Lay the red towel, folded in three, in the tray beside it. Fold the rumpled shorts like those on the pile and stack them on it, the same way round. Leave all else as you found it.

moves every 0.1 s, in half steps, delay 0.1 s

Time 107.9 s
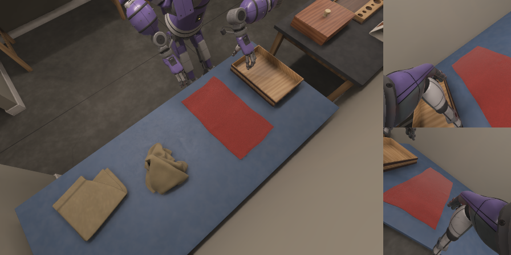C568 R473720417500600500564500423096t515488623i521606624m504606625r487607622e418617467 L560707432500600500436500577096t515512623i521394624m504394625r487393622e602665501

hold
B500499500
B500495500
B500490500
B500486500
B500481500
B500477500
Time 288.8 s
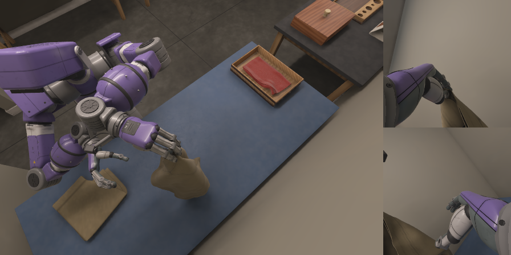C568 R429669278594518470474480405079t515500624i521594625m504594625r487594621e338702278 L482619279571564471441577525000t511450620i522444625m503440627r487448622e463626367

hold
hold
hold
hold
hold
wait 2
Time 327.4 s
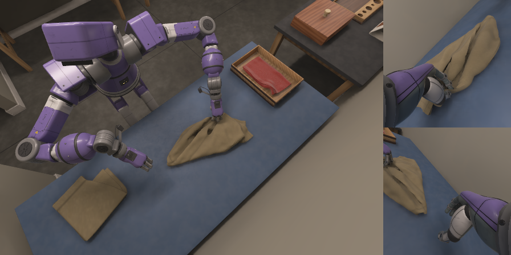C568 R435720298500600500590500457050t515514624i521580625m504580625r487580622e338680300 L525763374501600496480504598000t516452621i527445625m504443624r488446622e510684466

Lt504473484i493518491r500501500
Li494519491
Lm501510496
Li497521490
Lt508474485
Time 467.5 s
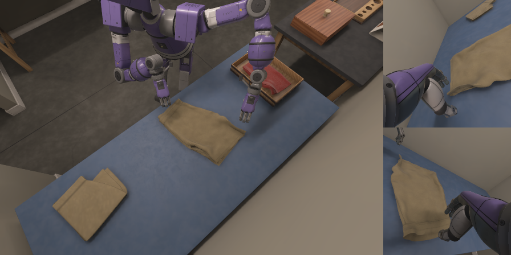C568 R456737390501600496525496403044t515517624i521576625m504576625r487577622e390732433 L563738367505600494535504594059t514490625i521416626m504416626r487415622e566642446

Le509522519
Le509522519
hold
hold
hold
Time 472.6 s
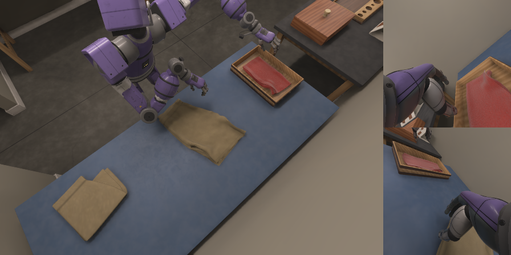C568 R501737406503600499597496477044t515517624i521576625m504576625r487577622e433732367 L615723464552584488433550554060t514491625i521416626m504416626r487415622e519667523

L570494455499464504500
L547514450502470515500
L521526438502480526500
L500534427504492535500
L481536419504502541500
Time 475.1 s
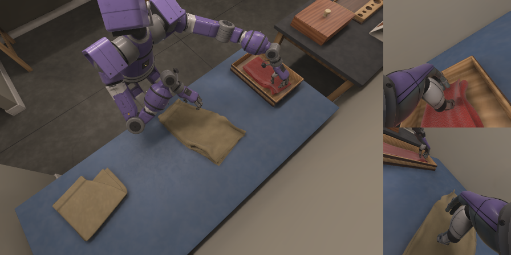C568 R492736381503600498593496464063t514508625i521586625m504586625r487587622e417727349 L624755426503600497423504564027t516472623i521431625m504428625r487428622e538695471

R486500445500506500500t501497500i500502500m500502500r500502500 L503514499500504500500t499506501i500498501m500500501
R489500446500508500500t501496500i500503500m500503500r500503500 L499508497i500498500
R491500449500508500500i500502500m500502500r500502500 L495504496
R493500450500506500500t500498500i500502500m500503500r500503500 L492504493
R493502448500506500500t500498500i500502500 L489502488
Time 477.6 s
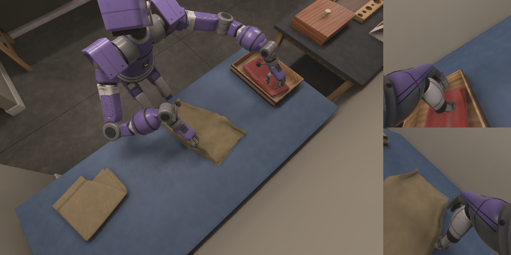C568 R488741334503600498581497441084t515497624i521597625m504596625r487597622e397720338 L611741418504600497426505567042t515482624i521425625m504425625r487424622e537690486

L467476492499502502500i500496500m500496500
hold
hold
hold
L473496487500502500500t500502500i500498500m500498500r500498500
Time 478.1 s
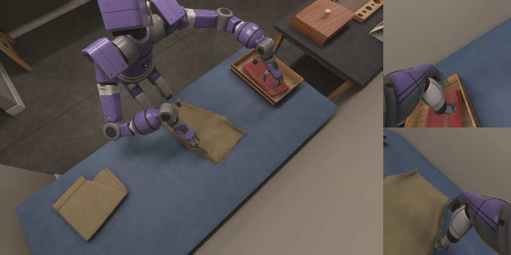C568 R488742334502600498581497441084t515497624i521597625m504596625r487597622e397720338 L606738417503600497426504567050t515485624i521421625m504421625r487420622e536689489

L445492475500504500500
L427492467500506500500t500506500i500494500m500494500r500494500
L420494461t500502500i500498500m500498500r500498500
L417494458499504502500t500507500i500494500m500494500r500494500
L415496455499506502500t500502500i500498500m500498500r500498500
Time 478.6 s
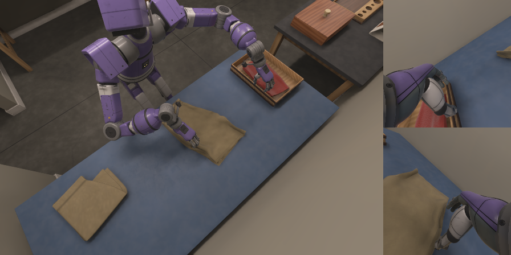C568 R488742334502600498581497441084t515497624i521597625m504596625r487597622e397720338 L587736408503600497429504570060t515490624i521416625m504416625r487415622e535689494

L418496454500506500500t500507500i500493500m500493500r500493500
L420498452502504501500t500502500i500498500m500498500r500498500
L419502452501504503500t500506500i500495500m500495500r500495500e505508478
L422504453499504502500t500503500i500498500m500498500r500498500
L419506450500504500500t500504500i500496500m500496500r501496500
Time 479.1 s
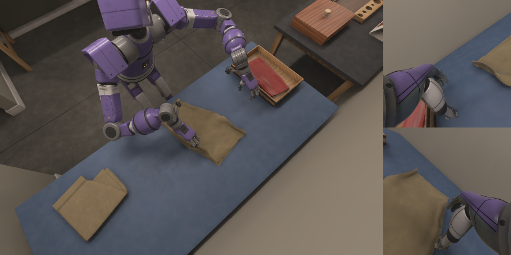C568 R488742334503600498581497441084t515497624i521597625m504596625r487597622e397720338 L567736397503600497432504573073t515497624i521409625m504409625r487409622e535691491

L419510450500504500500
L422510449500504500500t500503500i500497500m500497500r500497499
L422512449499504502500i500498500m500497500
L427512452499504502500t500502500r500498500
L434512457500504500500t500502500i500498500r500498500e500520452
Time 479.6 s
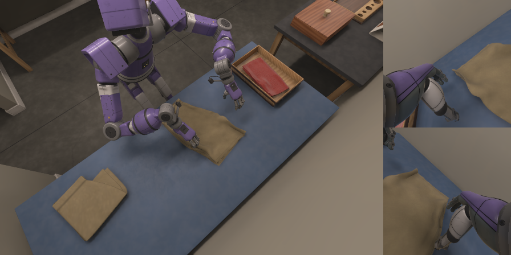C568 R488742334502600498581497441084t515497624i521597625m504596625r487597622e397720338 L543739382502600497434504575082t515501624i521405625m504405625r487405621e535700478

L444510464500504500500
L453508469500504500500
L461508471
L468508475
L476506482
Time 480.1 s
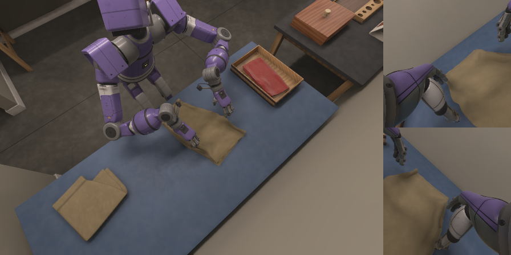C568 R488742334502600498581497441084t515497624i521597625m504596625r487597622e397720338 L530741374503600497436504577084t515503624i521404625m504404625r487403621e534705467

L483506488
L491504495
hold
hold
R502508501t500502500i500499500m500499500r500498500 L497506497502502501500t500497500i500502500m500501500r500501500
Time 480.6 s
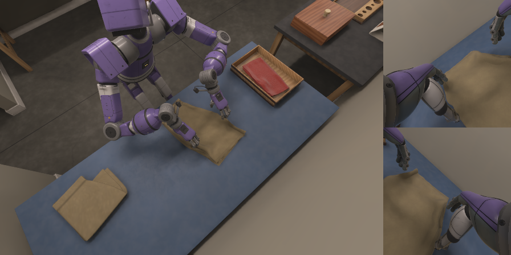C568 R488742334503600498581497441084t515497624i521597625m504596625r487597622e397720338 L528742372503600497436504577084t515503624i521404625m504404625r487403621e533706465

R506516500500498500500t500508501i500495501m500498500r500497500 L494516492502504501500t500492501i500505501m500503500r500503500
R512526502t500501500i500499500m500499500 L491526489t500499500i500501500m500501500
R514534502502496501500t500510501i500494501m500497500r500497500 L489534488500504500500t500492501i500505501m500503500r500503500
R513540504t500499499i500500499m500498500r500499500 L489540488t500501499i500500499m500501500
R511538504500498500500t500505500i500497500m500498500r500499500 L492538491500502500500t500496500i500501500m500502500
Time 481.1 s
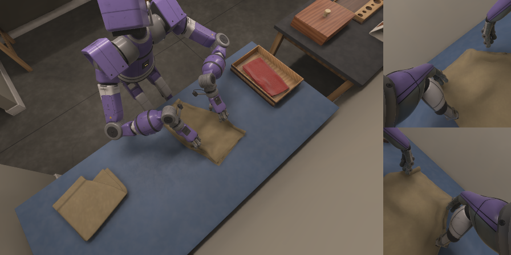C568 R491748334502600499582498443073t515504625i521592626m504594625r487593622e398722340 L526748370502600498439503579074t515496625i521408626m504407625r488407621e532708463

R507538504t501515499i500492500m500494499 L494538494t501488500i500506500m500505500
R505538504t500497500i500501500m500499500 L495538496t500502500i500499500m501500500e494510498
R504536501m500501500 L497536497i500498499m500499500
R502532501 L501532498
R499528502 L500528500i500499500
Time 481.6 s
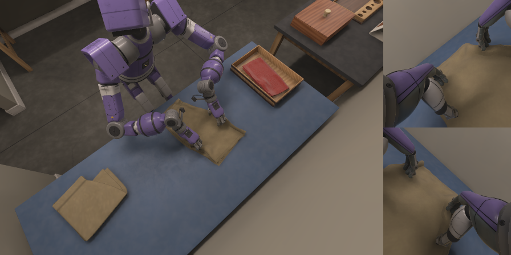C568 R493759335502600499582497443075t515502625i521592626m504592625r487593622e397726343 L525759369502600498439503579074t515497625i521408625m504408625r488407621e529713463

R499524502 L500522500
R500516500e498498499 L500516500
R500512500t500502500i500498500m500499500r500496500 L500512500
Rt500507500i500496500m500497500r500494500 L500508500
R500504500t501514500i500492500m500495500 Lt500499500i500502500m500502500r500502500
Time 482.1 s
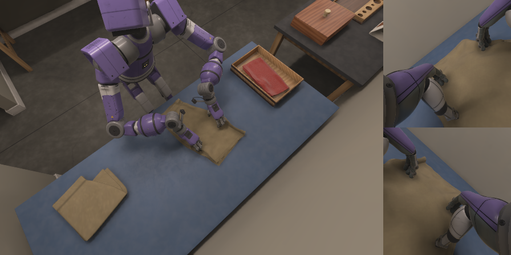C568 R493763335502600498582497443075t515501625i521592626m504592625r487591622e397726344 L525763369502600498439503579076t515498625i521408626m504408625r488407621e528714463

Rt501526499i499486500m500492500r500496500 Lt500495500i500503500r500506500
Rt502529497i499484499m500490499r500496500 L500504500t501482500i499510501m500506500
Rt501521497i500488499m500490499r500493500 Lt502467497i499518500m500510499r500505500
Rt501510498i500493499m500492500r500491500 Lt503459493i499522498m500513499r500504500
Rt499498500i501500500m500497500r500496500 Lt502467491i500520496m500515498r500508500
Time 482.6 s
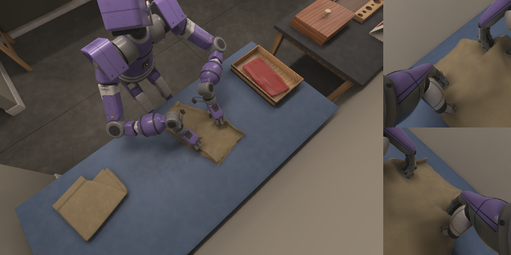C568 R493763335502600499582498443032t516529623i520574625m504579624r487582622e397726344 L524763369502600498439503579043t516477624i520422626m504417625r488414621e528714463

Rt499491501i500503500r500498500 Lt501483493i500515496m500514498r500509500
Rt499482502i500510501m500506501r500505500 Lt499502500i500504499m500505500r500505500
Rt499488502i500504501m500500501r500499500 Lt498515505i500497501m500500501r500504500
Rt499487501i500506500m500502500r500502500 Lt498528506i501487502m500490502r500498500
Rt499492500i501501500m500499500r500499500 Lt498519505i501493502m500497502r500504500
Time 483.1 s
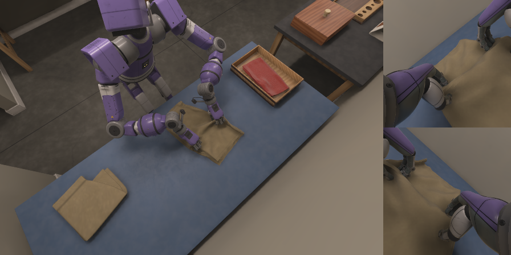C568 R493763335502600498582497443048t515517624i521579625m504579625r487580622e397726344 L524763369502600497439503579027t516470622i521430624m504427624r488422621e528714463

Rt500493500i501500500 Lt499520502i501489501m500493501r500498500
Rt500501500i500497500m500497500r500497500 Lt500512501i500495501m500498501r500501500
Rt501507500m500499500r500495500 Lt500511500i500495500r500499500
Rt502521497i499490499m500495499 Lt500501500i500502500m500503500r500503500
Rt503535492i499482497m500491498r500496500 Lt501493499i500504499m500502499r500505500
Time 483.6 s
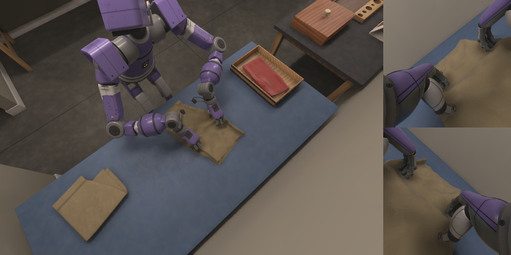C568 R493763335502600499582497443047t515516624i521578625m504578625r487577622e397726344 L525763369502600498439503579049t515486624i521421626m504422626r488423621e528714463

R500504500t504538487i500478495m500487497r500496500 Lt502479497i500511498m500505498
Rt502526490i500483496m500488498r500493500 L500504500498500499500t503467492i499517497m500508498
Rt500509497i500490497m500492499r500491500 Lt504463487i499520495m501511497r500502500
Rt499498502i500494499m500495500r500492499 Lt503473489i499517496m501511498r500505500
Rt499496502i500496499m500497500 Lt501487495i500512497m500509499r500507500
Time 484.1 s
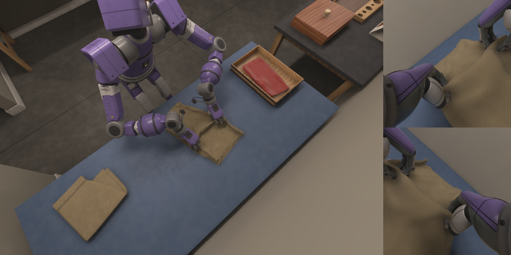C568 R493763335502600498582497443004t518546618i521564624m504566624r487567622e397726344 L524763369502600497439504579005t517454617i520436623m504433623r488428621e528714463

R500502500498500499500t499493503i500498500m500498500r500499500 Lt500494499i500510498m500505500r500507500
Rt498486505i500505501m500500501r500502500 Lt500496499i500509498m500504500r500506500
Rt498485505i500503502 Lt499499501i500507499r500505500
Rt499491503m500500501r500499500 Lt499500501r500504500
Rt500497501i500502500m500501500r500497500 Lr500503500
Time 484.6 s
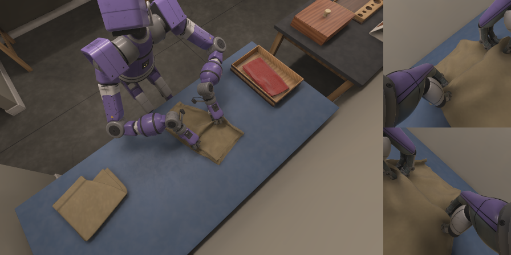C568 R493763335503600497582496443019t515531624i521566625m504566625r487566621e396726344 L524763368502600497439504579005t517457621i521438625m504437624r488438622e528714463

Rt501510497i500495498m500497499r500495500 Lt500495499i500507498m500504500r500503500
Rt502524492i500488496m500493498 Lt501487494i499512496m500506498
R500504500501500498500t504534484i499481493m501489496 L499502502500500500500t501482492i499515495m500508498
R500502500i499484494 Lt502476487i499519492m500509496r500502500
Rt504525486i499484494m501490496r500499500 Lt503475487i500520492m500510496
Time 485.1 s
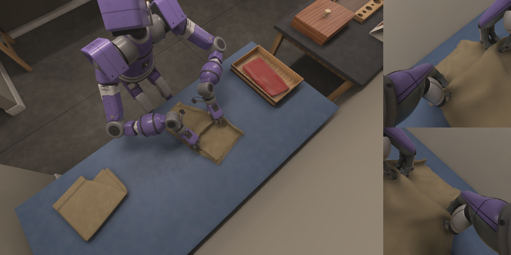C568 R493763335504600498582496443004t516543621i521561623m504563624r487561622e396726344 L524763368503600496439505579002t517456621i520439625m504439624r488440622e528714463

Lt503475486r500503500
Rt504525486i500483494m500489496r500498500 L502504501500500500500i499521492m501510496
Rt504526486r500498500 Lt502475486m501511496
Ri499482493m500489496r500498500 Li499522491r500502499
Ri498482493m500489496r500497500 Lt503474486r500502499
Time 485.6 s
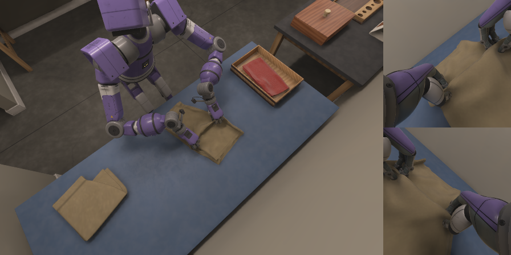C568 R493763335504600498582495443003t516544621i521561624m504562625r487560622e396726344 L524763368503600496439505579001t517455621i520439625m504440625r487442622e528714464

Rt504527485m500488496 Lm501511495r500503499
Rt504527485i500481493 Lt502473485
Rt504528485 Li496522491
Rr501498499
Ri498481492m501488495r501498499 Lm500512495
Rt504529484i498480492r500497499
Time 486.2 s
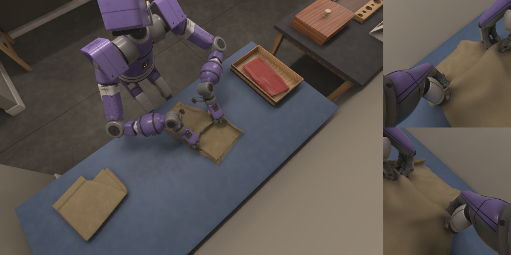C568 R493763335504600498582495443002t516544621i522560625m504561625r487558622e396726344 L525763369503600496439505579001t519455621i523439625m504440625r487443622e528714464

hold
Li497523490r500502500
Rm500487495
Lt502472484
Ri498479491
Rt504530483r501498500
hold
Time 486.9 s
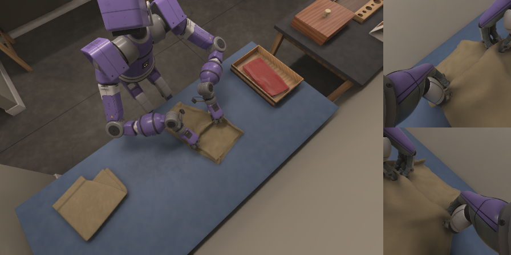C568 R493763335504600497582495443001t516544622i519560625m504560625r487557622e396726344 L525763369503600496439505579001t519456621i524439625m503440625r487444622e528714464

Lm501512495
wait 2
R498504499 L497504501r501502499
R498496499 L497496501
R498486499 L499486502
R501474498 L500474500
R501466498 L501464498
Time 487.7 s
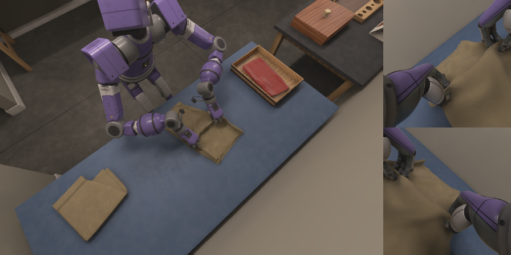C568 R493761335503600498582496443001t515544622i517560625m503559625r488556622e396726343 L524761369503600496439505579000t519456621i524440625m504441625r488445622e528714464

R500460500 L500460500
R500456500 L500458500
R500452500 L500452500
R501450498r500499500 L500450500e514476494
R500452500 L500452500e513474491
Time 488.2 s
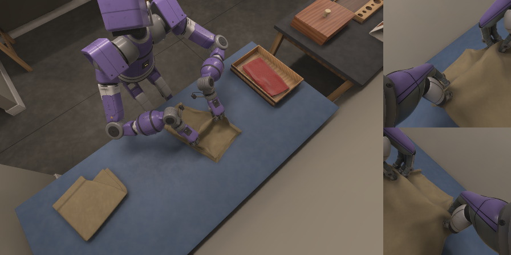C568 R493750335504600498582496443001t515544622i517560625m503559625r488556622e398723341 L525750369503600496439505579000t519456621i524440625m504441625r488445622e530710463

R500456500 L500456500
R500466500 L500466500
R500476500 L498478499
L498488499
L500496500
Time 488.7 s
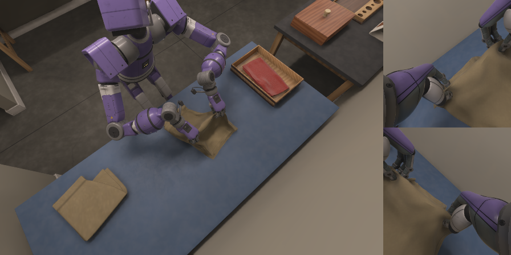C568 R493740335504600498582496443001t515544622i517560625m504559625r488555622e401720338 L524740369503600496439505579000t519456621i524440625m504441625r488445622e533706461

R500500500
hold
hold
R500490500 L500490500
R499476502 L497478501
R499460502 L497460501
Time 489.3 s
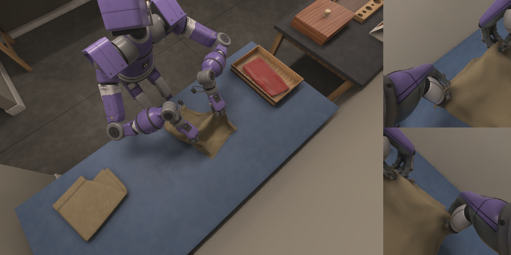C568 R493738335503600498582496443001t515544622i517560625m504559625r488555622e401720338 L524738369503600496439505579000t519456621i524440625m504441625r488445622e533705461

R499448502 L499446502
R497436501 L497434501
R497432503 L497432503
R497432501e527468481 L497434503e513464485
R497436501e525466480 L497436503
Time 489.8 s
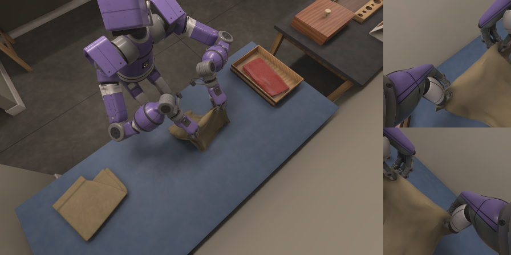C568 R492722336504600498582496443001t516544622i517560625m504559625r488555622e407715335 L524722369503600496439505579000t519456621i524440625m504441625r488446621e535700458

R497438503 L497438503
R497438503e522460482 L497438503
R497436503e513442471 L497436503
R495436503e506430466 L495436503
R495436503e503428470 L494436505
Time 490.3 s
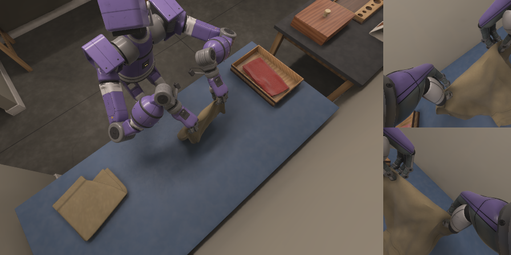C568 R491705337504600497582496443000t516544622i517560625m504559625r488555622e412703329 L523705370503600496439505579000t519456621i524440625m504441625r488446621e538691454

R494438505e501428475 L496438505e508454488
R496444505e500436481 L496446505e509444497
R497452503m501489495e500446487 L497454503e508446500
R497466501e499460491 L497466501e506458502
R497478501e498472493 L497478501e503472503
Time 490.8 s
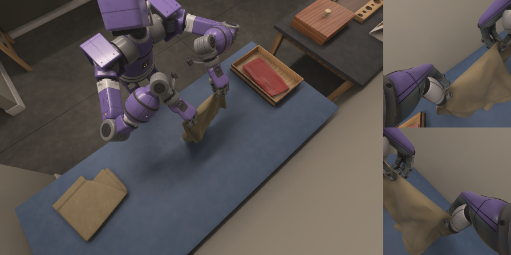C568 R490690338503600497582496443000t516544622i517560625m504558625r488555622e413686323 L522690371503600496439505579000t519456621i524440625m504441625r488446621e540679451

R500488500 L499488502e501486503
hold
hold
hold
hold
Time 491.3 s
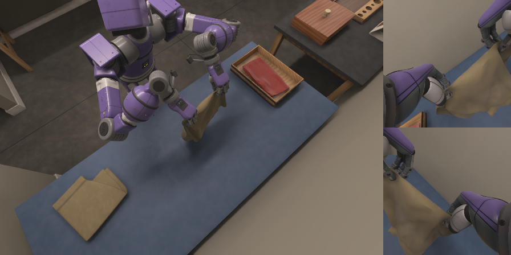C568 R490688338503600498582496443000t516544622i517560625m504558625r488555622e412682322 L522688372503600496439505579000t519456621i524440625m504441625r488446621e540675451

hold
hold
hold
hold
hold
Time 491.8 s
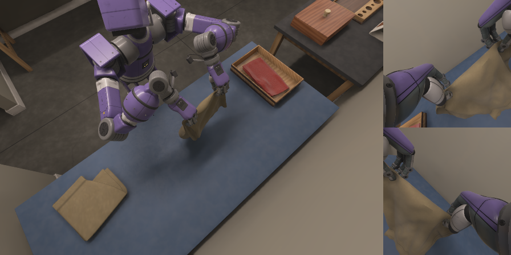C568 R490688338503600498582496443000t516544622i517560625m504558625r488555622e412682322 L522688372503600496439505579000t519456621i524440625m504441625r488446621e540675451

hold
hold
hold
hold
hold
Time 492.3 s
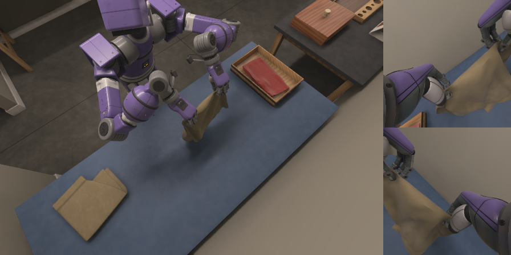C568 R490688338503600498582496443000t516544622i517560625m504558625r488555622e412682322 L522688372503600496439505579000t519456621i524440625m504441625r488446621e540675451

hold
hold
hold
B500499500
B499497499
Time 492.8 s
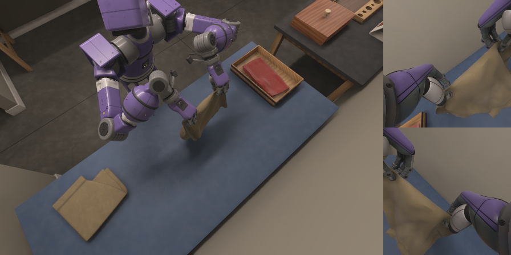C568 R490688338503600498582496443000t516544622i517560625m504558625r488555622e412682322 L522688372503600496439505579000t519456621i524440625m504441625r488446621e540675451

B498493499
B498490498
B498487498
B497485498
B496482498
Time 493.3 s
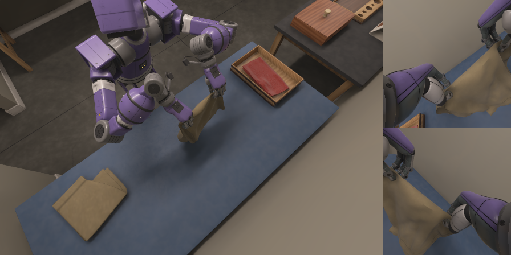C568 R485688334503600498582496443000t516544622i517560625m504558625r488555622e407682319 L516688367503600496440505580000t519456621i524440625m504441625r488446621e535675447

B495479497
B495477496
B494474496
B494472496
B493470495
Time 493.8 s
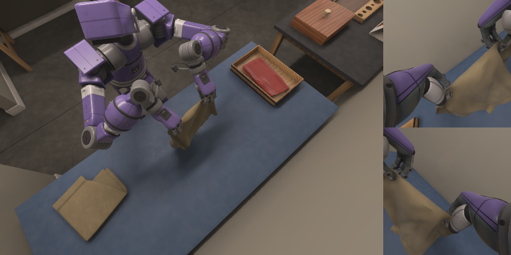C568 R474688327503600498581496442000t516544622i517560625m504558625r488555622e397682313 L506688360502600496441505580000t519456621i524440625m504441625r488446621e527675440

B493468495
B493466495
B492465494
B492464494
B492462494
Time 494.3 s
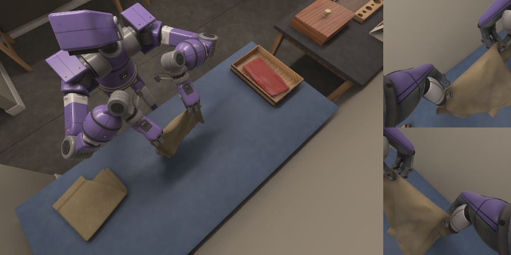C568 R454688314503600498580496440000t516544622i517560625m504558625r488555622e375682301 L486688346502600496443505582000t519456621i524440625m504441625r488446621e508675425

B492462494
B491461494
B491461494
B491461494
B492461494
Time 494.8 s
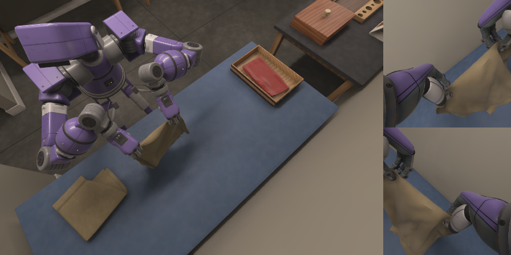C568 R434688302503600498579496438000t516544622i517560625m504558625r488555622e358682293 L468688334502600496444505583000t519456621i524440625m504441625r488446621e493675414

B492461494
B492462494
B492463495
R499498502 B492464495
B492464494
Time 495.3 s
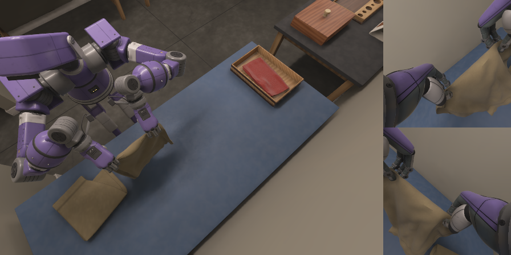C568 R412688289503600497577496436000t516544622i517560625m504558625r488555622e333682280 L446688320502600496446505584000t519456621i524440625m504441625r488446621e471675398

B492465494
B493467495
B493469496
B494472496
B494474496
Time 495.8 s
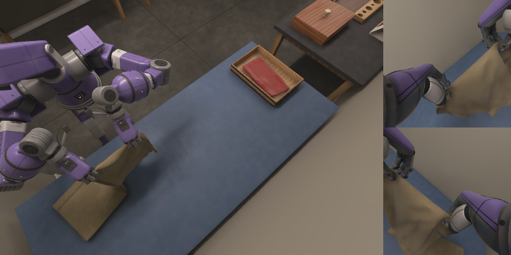C568 R395688280503600497576496435000t516544622i517560625m504558625r488555622e318682273 L430688310502600496448505585000t519456621i524440625m504441625r488446621e458675389

B495476496
B495478496
B496481497
B496483497
B497486498
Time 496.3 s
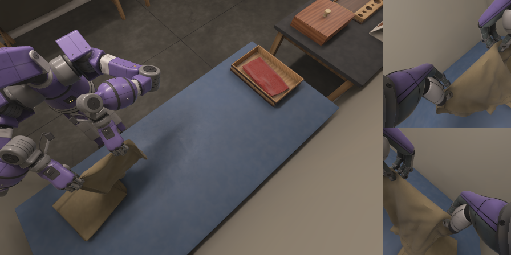C568 R382688273503600497575496434000t516544622i517560625m504558625r488555622e304682267 L418688303502600496449505586000t519456621i524440625m504441625r488446621e446675381

B498489498
B498492499
B499495499
hold
hold
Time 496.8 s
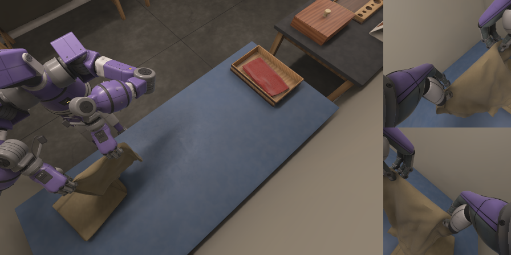C568 R377688271503600497575496434000t516544622i517560625m504558625r488555622e299682265 L413688301502600496449505586000t519456621i524440625m504441625r488446621e441675378

hold
hold
hold
hold
hold
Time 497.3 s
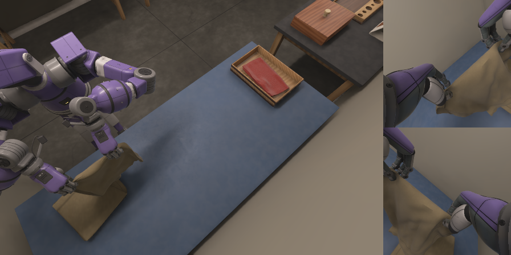C568 R378688271503600497575496434000t516544622i517560625m504558625r488555622e299682265 L413688301502600496449505586000t519456621i524440625m504441625r488446621e441675378

hold
hold
hold
hold
hold
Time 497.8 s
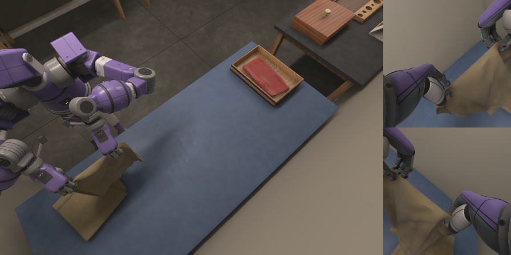C568 R378688271503600497575496434000t516544622i517560625m504558625r488555622e299682265 L413688301502600496449505586000t519456621i524440625m504441625r488446621e441675377

hold
hold
hold
hold
hold
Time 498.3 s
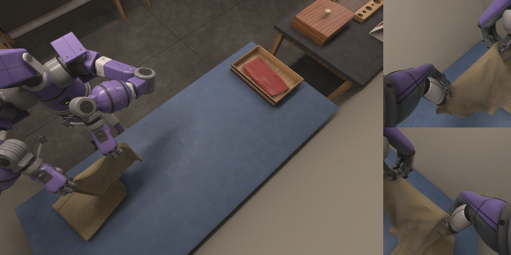C568 R378688271503600497575496434000t516544622i517560625m504558625r488555622e299682265 L413688301502600496449505586000t519456621i524440625m504441625r488446621e441675377

hold
hold
hold
hold
hold
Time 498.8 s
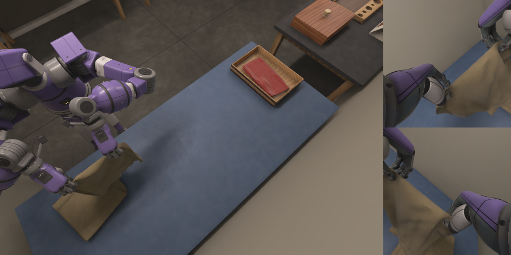C568 R378688271503600497575496434000t516544622i517560625m504558625r488555622e299682265 L413688301502600496449505586000t519456621i524440625m504441625r488446621e441675377

hold
R490500497500496500500 L490500499500496500500
R479500494499492497500e461492496 L476500497498494499500e496484486
R462500488499490497500e436484497 L456500493499492497500e496464478
R446500485499488497500e422490501 L438498491499492497500e489450467
